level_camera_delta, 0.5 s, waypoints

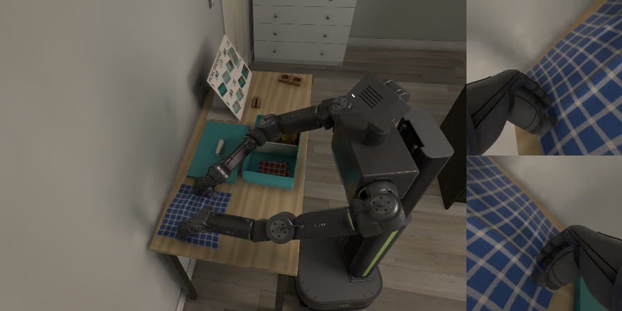R -231 1216 772, -2 100 0, -97 -2 24, 18, tips 12 19 105, 18 49 105, 3 49 106, -11 45 103, -24 49 92. L -276 1216 589, -1 100 0, 97 1 -24, 17, tips 12 -20 104, 18 -51 105, 3 -49 105, -10 -48 102, -23 -52 92. Base. Camera 1229, -6 77 63, 100 7 0

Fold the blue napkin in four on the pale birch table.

R500503501500499500488t501503500i500491499m500490500r501493499l500492500 L499504500500499501483t500491500i500509500m500509500r500510500l501512500 B500500500
